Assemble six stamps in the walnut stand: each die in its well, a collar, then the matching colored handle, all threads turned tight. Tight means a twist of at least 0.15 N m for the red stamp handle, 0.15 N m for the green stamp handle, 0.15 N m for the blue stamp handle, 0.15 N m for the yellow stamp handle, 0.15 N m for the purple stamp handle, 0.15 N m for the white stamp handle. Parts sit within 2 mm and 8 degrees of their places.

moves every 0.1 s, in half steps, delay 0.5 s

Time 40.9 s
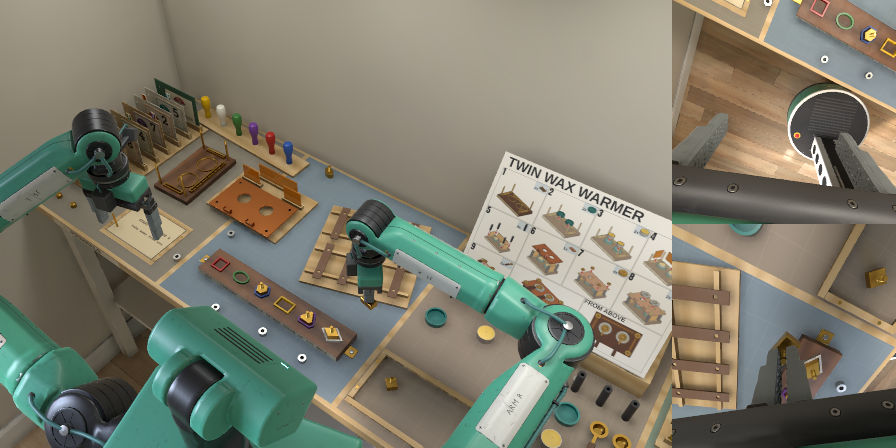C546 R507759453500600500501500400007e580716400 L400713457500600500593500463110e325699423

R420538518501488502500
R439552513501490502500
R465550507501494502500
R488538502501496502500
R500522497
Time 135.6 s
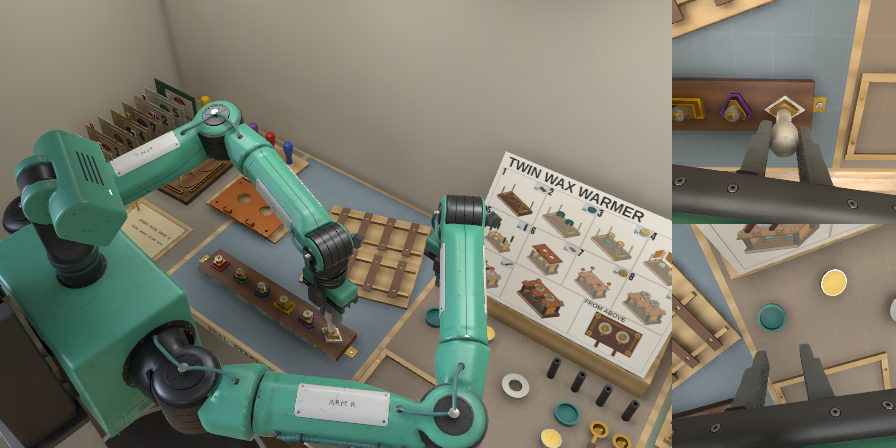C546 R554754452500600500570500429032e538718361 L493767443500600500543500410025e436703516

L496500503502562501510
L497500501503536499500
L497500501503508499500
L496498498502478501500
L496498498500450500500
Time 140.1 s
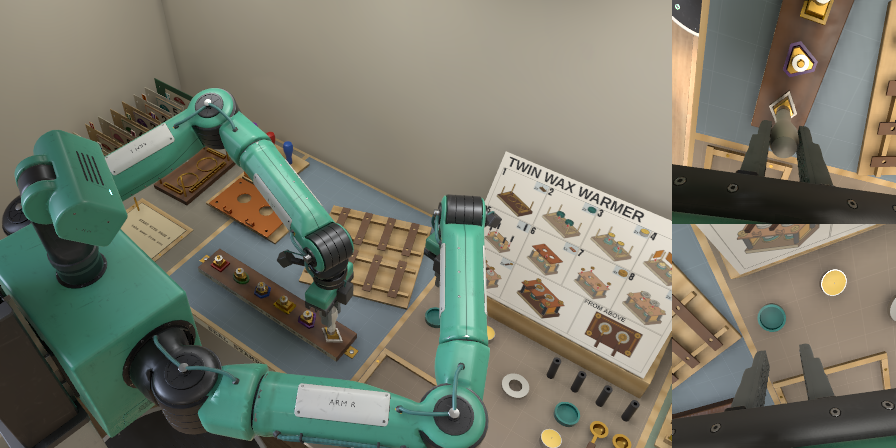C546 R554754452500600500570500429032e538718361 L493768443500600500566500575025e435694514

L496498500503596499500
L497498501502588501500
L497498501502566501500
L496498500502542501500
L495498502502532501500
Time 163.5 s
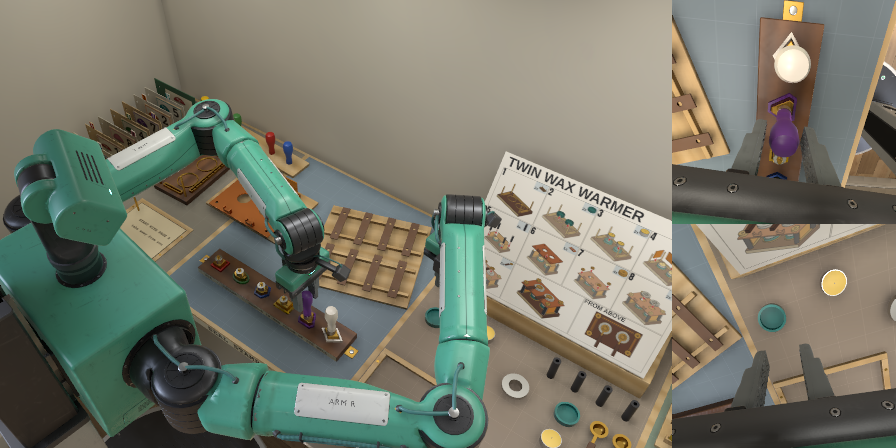C546 R554754452500600500570500429032e538717361 L480768453500600500438500421035e428711530

L498498499498392499500
L496498500498390499500
L496498500499390502500
L497498501499392502500
L498498499500392500500
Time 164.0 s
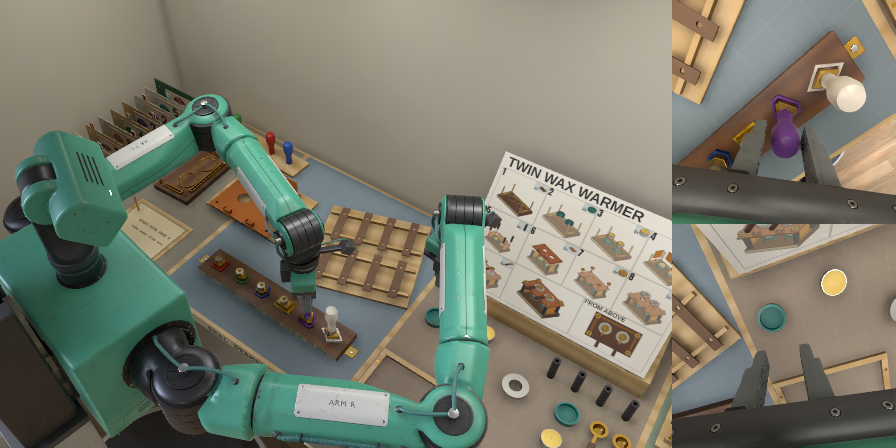C546 R554754452500600500570500429032e538718361 L480767453500600500524500403035e428707529

L497498501498392499500
L497498501498392499500e500482496
L497498501500390500500
L496498498500392500500
L496498498500392500500
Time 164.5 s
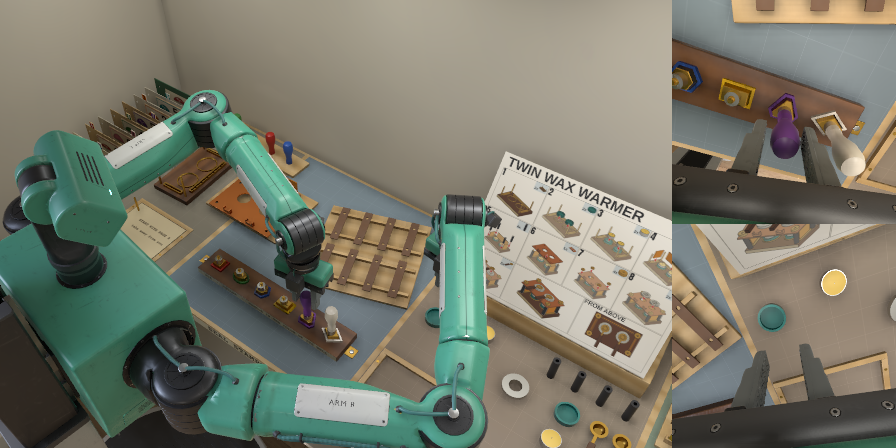C546 R554754452500600500570500429032e538718361 L480767452500600500596501472035e428704529

L497498501500392500500
L497498501498390499500
L498498499498390499500e497476494
L498498499500390500500
L497498501500392500500
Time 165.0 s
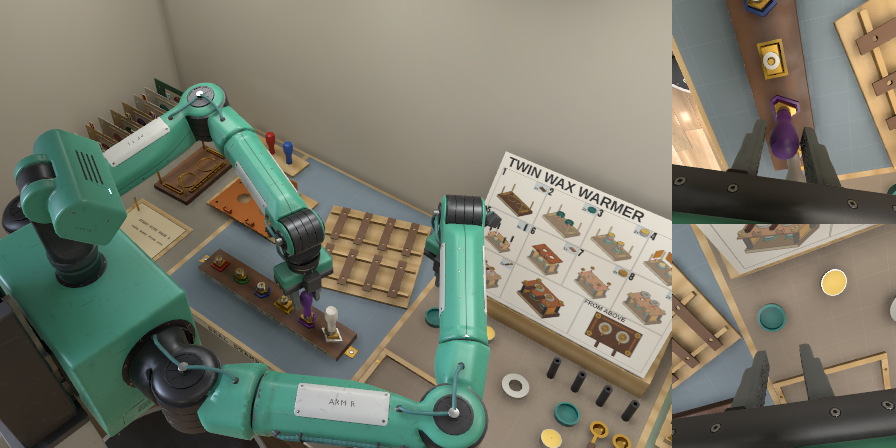C546 R554754452500600500570500429032e538717361 L480767452500600500573500568035e427698528

L497498501500392500500
L496498500500392500500
L496498498498392499500
L496498498498392499500
L498498499499392502500
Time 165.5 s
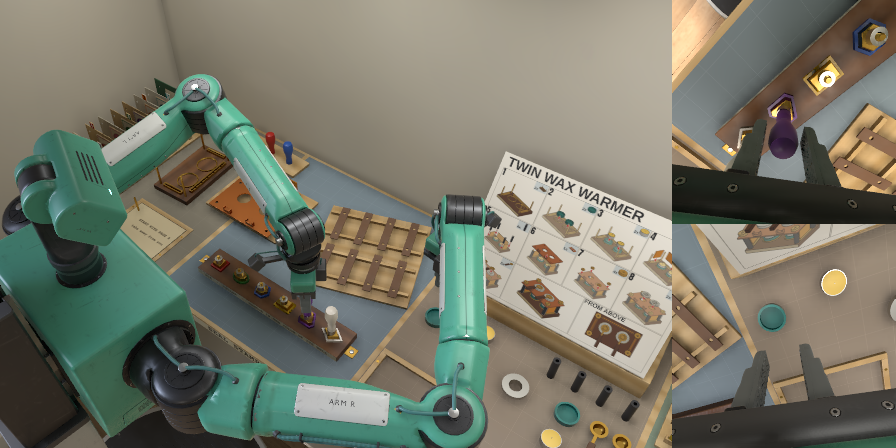C546 R554754452500600500570500429032e538718361 L480767452500600500478500597035e426691526

L498498499499394502500e499466481
L497498501500394500500
L497498501500414500500
L497498501500438500500
L497498501500468500500
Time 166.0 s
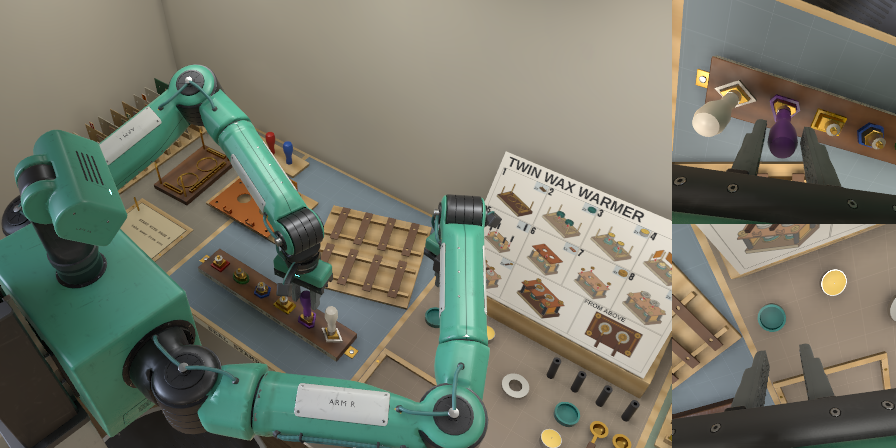C546 R554754452500600500570500429032e538718361 L480767452500600500402500521035e426684523

hold
hold
L496498498500526500480
L498498499500554500500
L497498501501580498500
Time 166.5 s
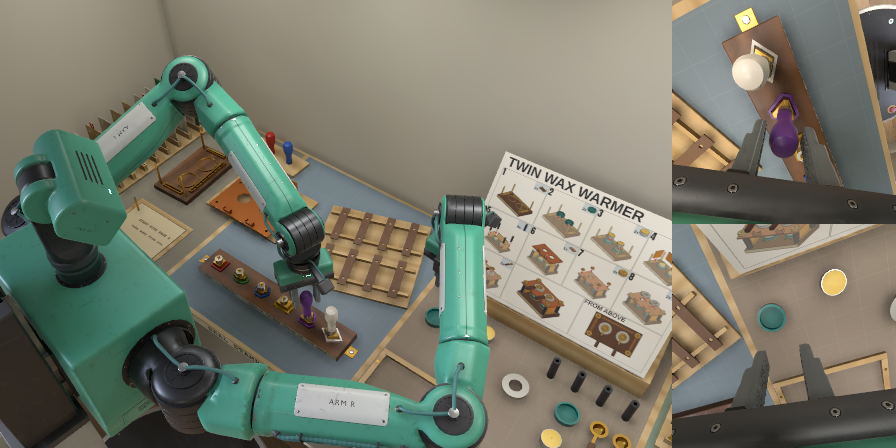C546 R554754452500600500570500429032e538717361 L480767453500600500407500463035e425676519

L497500501501600498500
L497500501500606500500
L497500501500608500500
L497500501500608500500
L497500501500608500500
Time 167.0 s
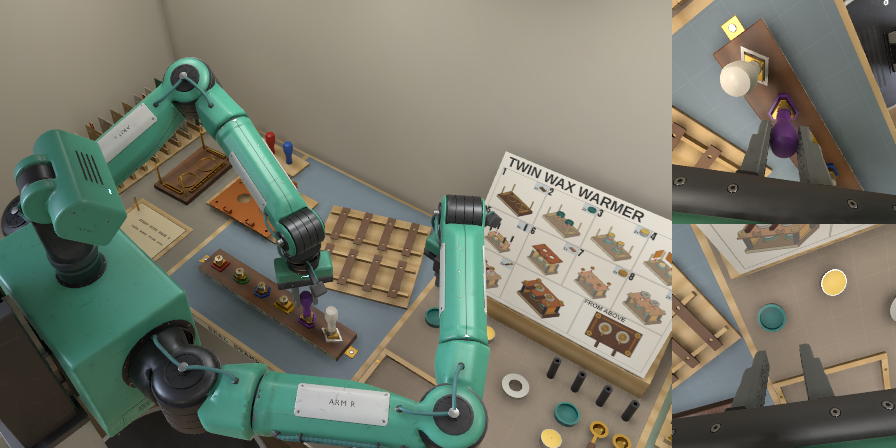C546 R554754452500600500570500429032e538717361 L480767452500600500400500499025e425680521

L497500501499608497500
L497500501499610497500
L498500499500610500500
L498500499500608500500
L496500498500608500500
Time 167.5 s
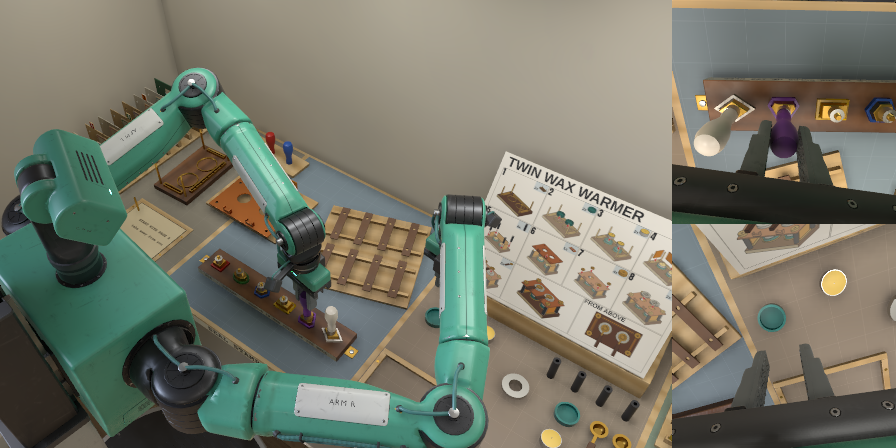C546 R554754452500600500570500429032e538717361 L480767452499600500447499585025e426689525

L496500500501608498500
L496500500500608500500
L497500501500608500500e500516504
L497500501500608500500
L497500501500608500500
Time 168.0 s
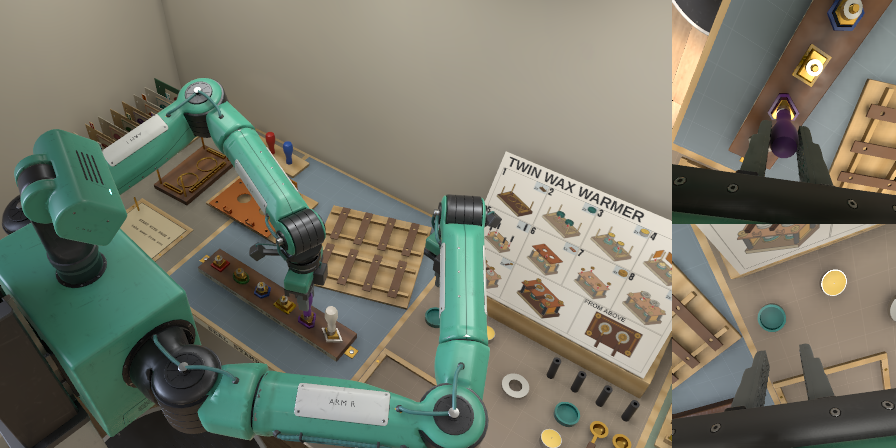C546 R554754452500600500570500429032e538717361 L480767452499600500547500588025e427697527

L497500501500608500500
L496500500502608501500
L496500500502610501500
L496500500502608501500
L497500501500608500500
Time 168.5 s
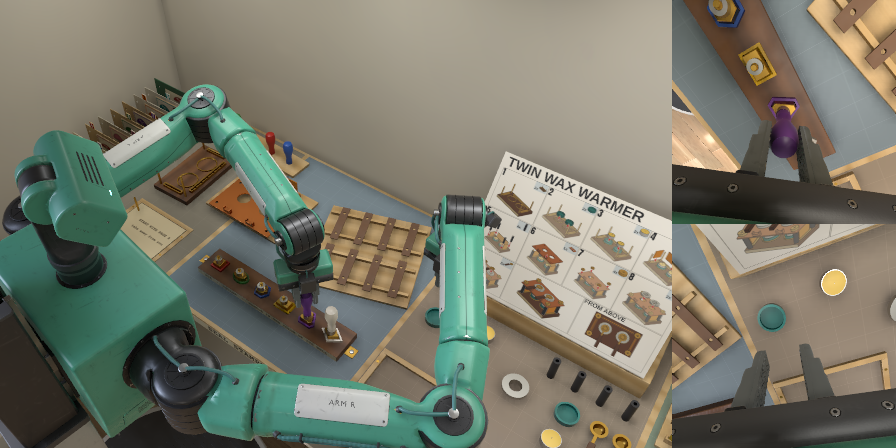C546 R554754452500600500570500429032e538718361 L480767452500600500600500504025e427702529

L497500501500608500500
L497500501502608501500
L496500500503608499500e504508497
L496500500503608499500
L496500503502606501500
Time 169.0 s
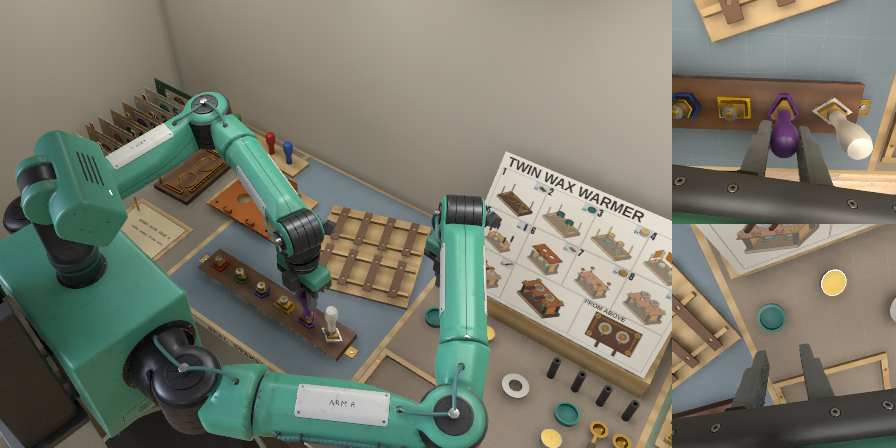C546 R554754452500600500570500429032e538718361 L480768452500600500554500416025e428707529

L496500503502586501500
L497500501500562500510
L497500501500534500500
L497498501503508499500
L498498499503478499500
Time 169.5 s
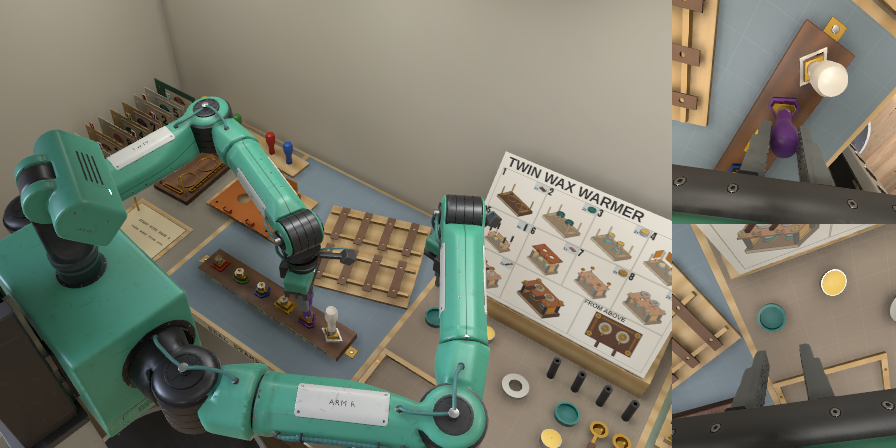C546 R554754452500600500570500429032e538718361 L480768452500600500449500414025e428710530

L496498498500450500500
L496498500498422499500
L497498501500404500500
L497498501499396502500
L498498499498394499500e498484499
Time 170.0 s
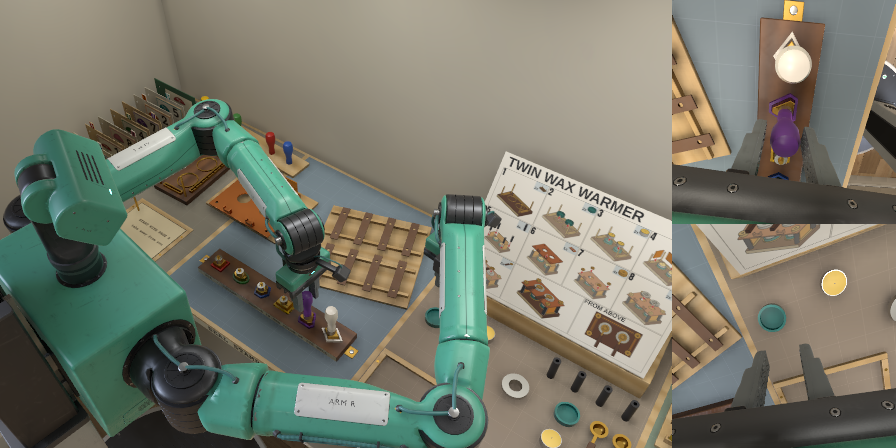C546 R554754452500600500570500429032e538718361 L480768452500600500442500419035e428711530

L497498501500392500500
L497498501500394500500
L498498499498394499500
L496498498498394499500
L496498500500394500500
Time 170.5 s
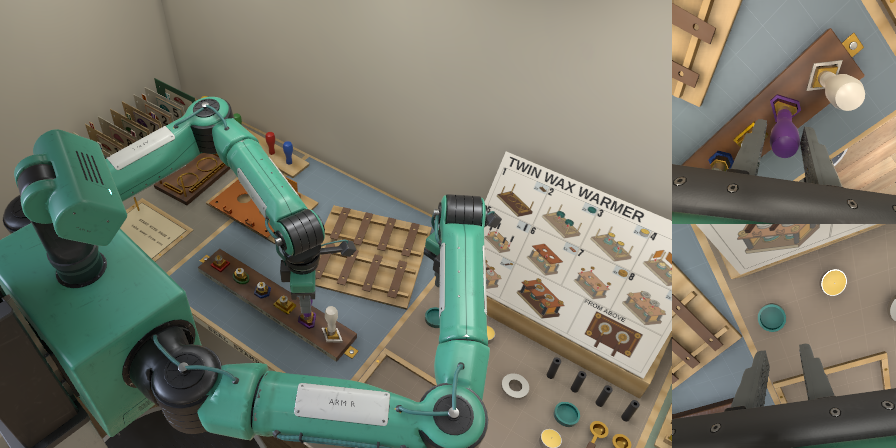C546 R554754452500600500570500429032e538718361 L480768452500600500522500402035e428708529

L497498501500394500500
L498498499498394499500
L497498501498394499500e500484496
L497498501500394500500
L496498500500394500500
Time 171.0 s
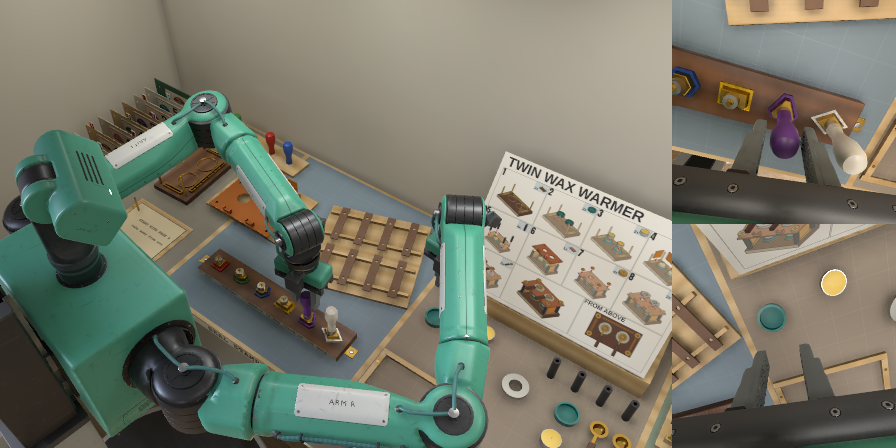C546 R554754452500600500570500429032e538718361 L480768452500600501595500467035e428704529

L496498498498394499500
L498498499498394499500
L497498501500394500500e496476495
L497498501500394500500
L498498499498394499500
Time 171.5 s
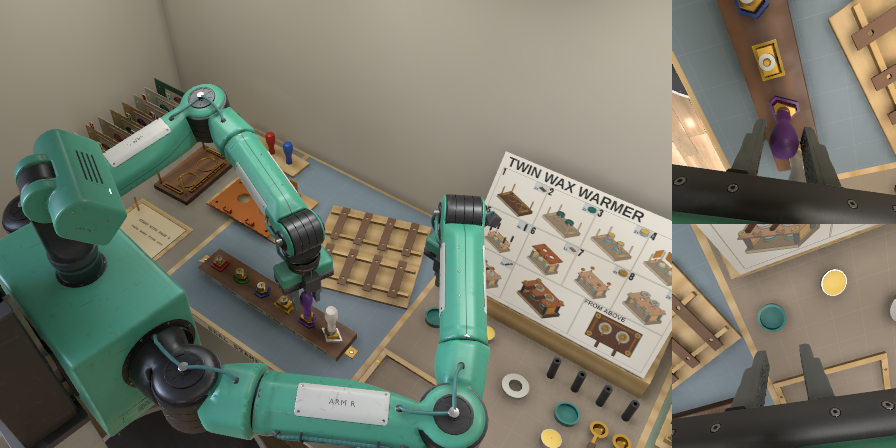C546 R554754452500600500570500429032e538717361 L480768452500600501578500563035e428699528

L498498499498394499500
L497498501500394500500
L496498500499396502500
L496498498500416500500
L498498499500442500500
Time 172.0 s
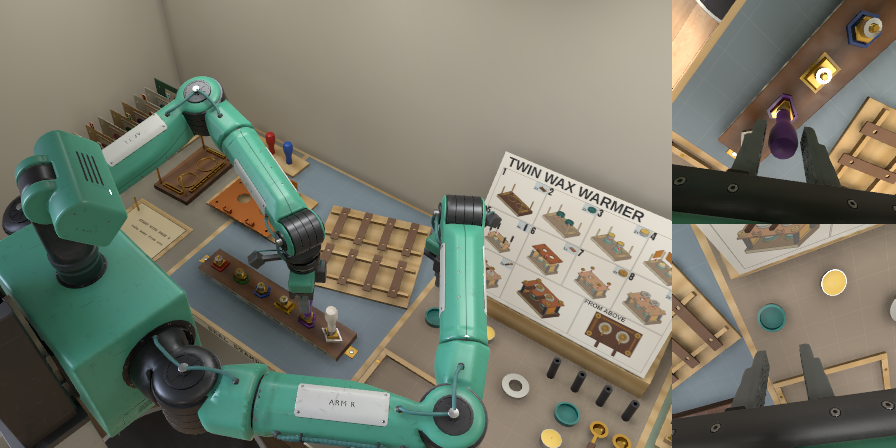C546 R554754452500600500570500429032e538718361 L480768452500600500487500599035e427693526

L498498499500468500500
L497498501
hold
hold
L497498501500524500480
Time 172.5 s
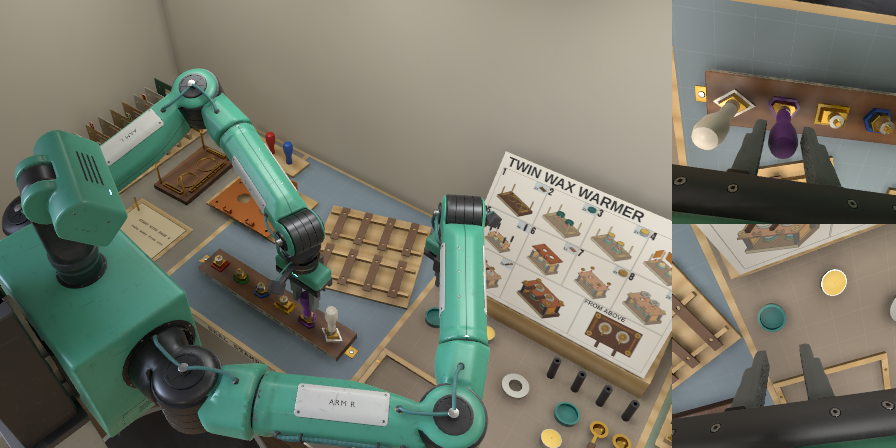C546 R554754452500600500570500429032e538718361 L480768452500600500416500554035e426688524

L498498499500550500500
L497500501500576500500e503518506
L496500500500594500500
L496500500501600498500
L496500500501602498500
L497500501500600500500
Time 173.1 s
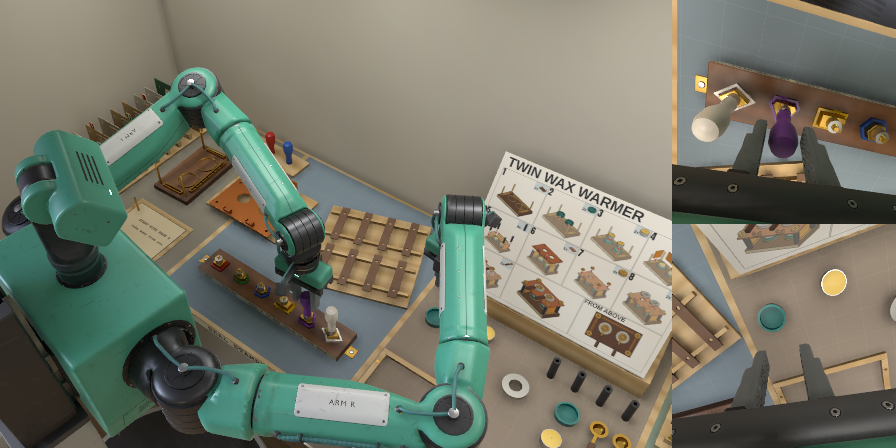C546 R554754452500600500570500429032e538718361 L480768453499600500422499563026e426689525

L497500501499602502500
L497500501500602500500
L496500500500602500500
L496500500500600500500
L497500501500602500500
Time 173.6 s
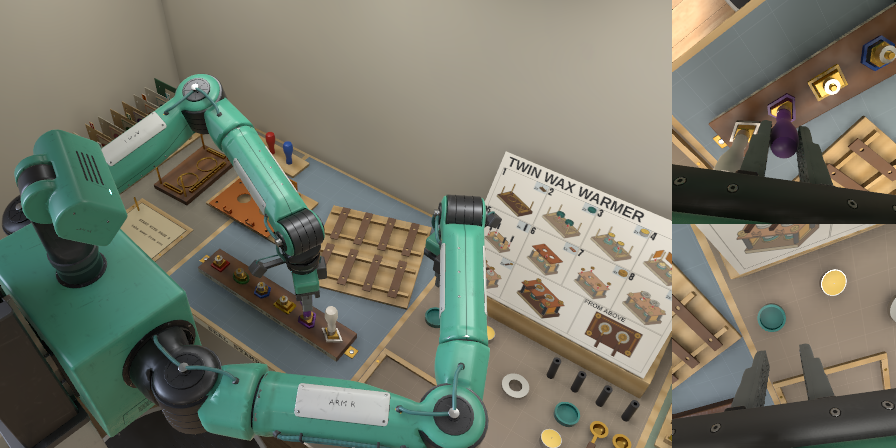C546 R554754452500600500570500429032e538718361 L480768452500600501501499600025e427695527

L497500501500602500500
L496500500500600500500e502512501
L496500500502602501500
L496500500502602501500
L497500501502598501500
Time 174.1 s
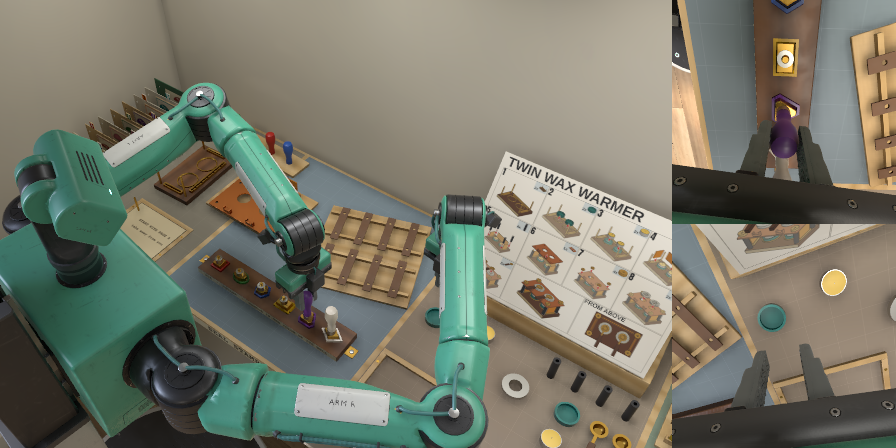C546 R554754452500600500570500429032e538718361 L480768452500600500583500555025e427701528

L497500501500590500500
L497500501500566500500
L496500500500542500500
L496500500502532501500
L496500500502530501500
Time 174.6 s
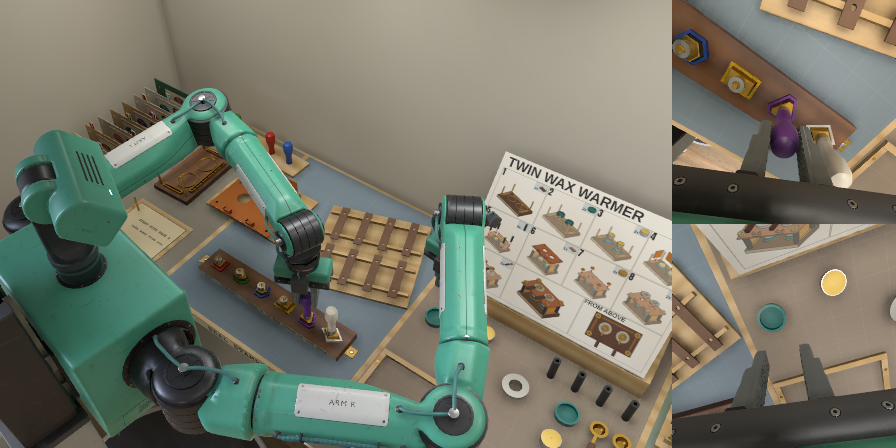C546 R554754452500600500570500429032e538718361 L480768452500600500593500462025e428704529

L497500501500530500500
L497500501500530500500
L497500501500530500500
L496500500502530501500
L496500500502530501500
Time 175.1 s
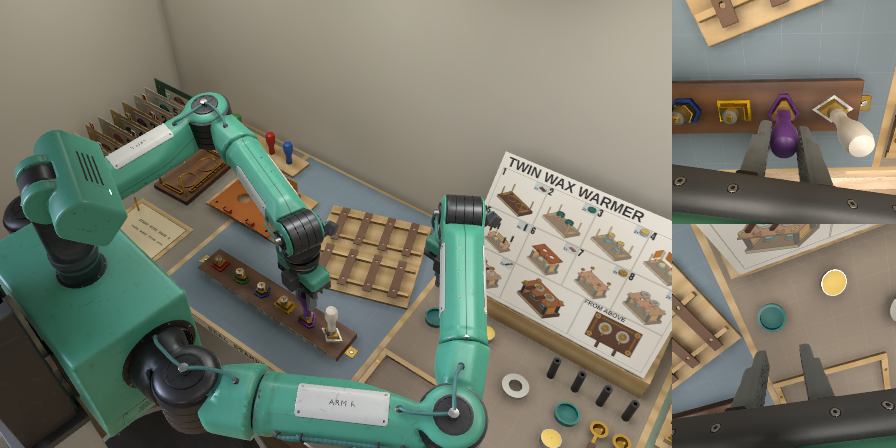C546 R554754452500600500570500429032e538718361 L480768452500600500562500422025e428707529

L497500501500532500500
L497500501500532500500
L497500501500530500500
L497498501500496500500
hold
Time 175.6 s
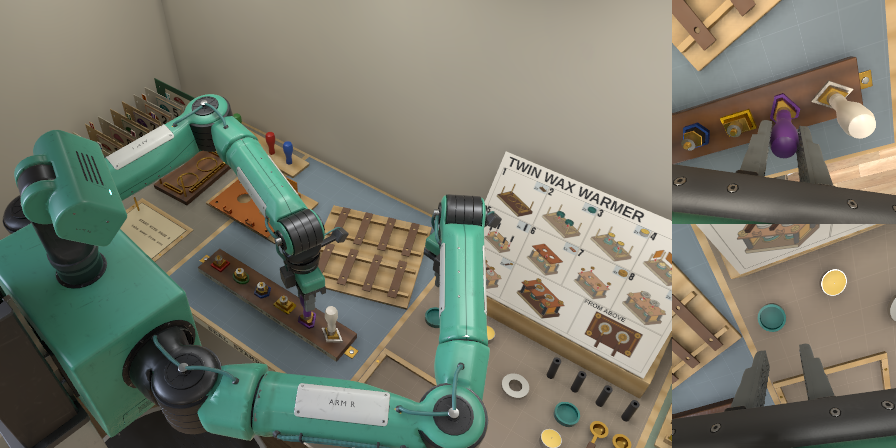C546 R554754452500600500570500429032e538718361 L480768452500600500537500407025e428708529

hold
hold
hold
L498498499500500500513
hold
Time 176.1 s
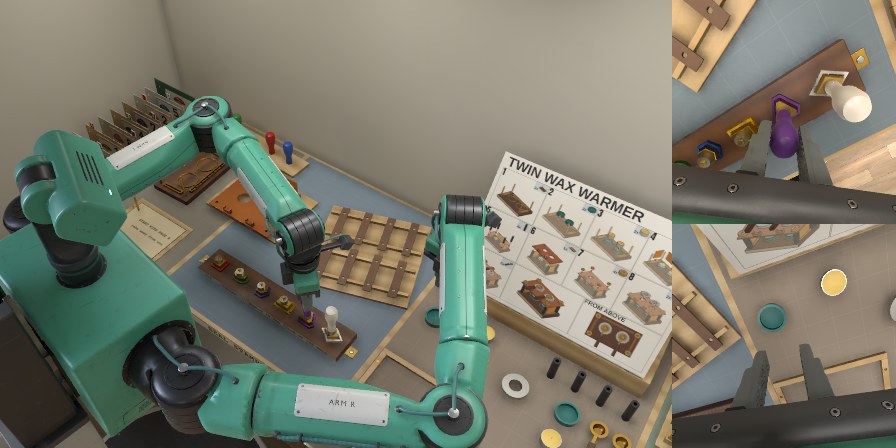C546 R554754452500600500570500429032e538718361 L480768452500600500524500403025e428708530

hold
hold
L496496500
L496472500
L495448504
L482446534500496500500
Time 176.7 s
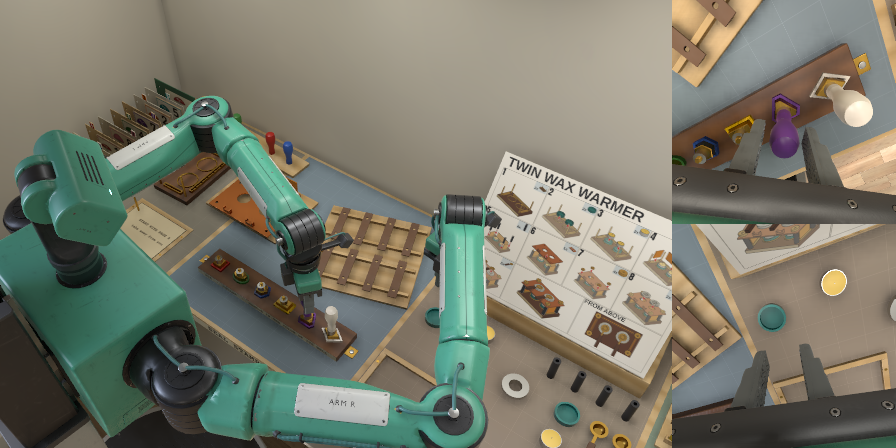C546 R554754452500600500570500429032e538718361 L480768452500600500525500403038e428708529

L467458566500492500506
L457476590500490500500
L453488598500488500500
L453496599500488500500
L453498598500488500500
L453500598500486500500e413506554
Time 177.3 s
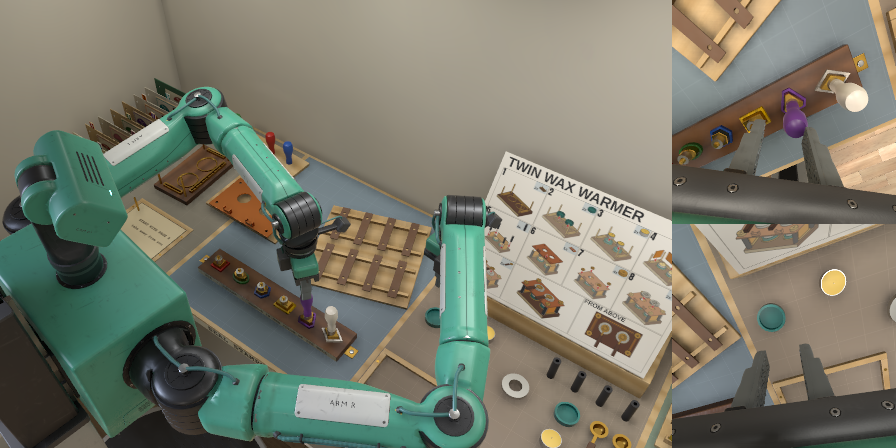C546 R554754451500600500570500429032e538718361 L477758460500600500528500404044e422703535

L454498600502486501500e412502547
L453498602502486501500e411504541
L453498599500484500500
L453498598500484500500
L453498598502484501500
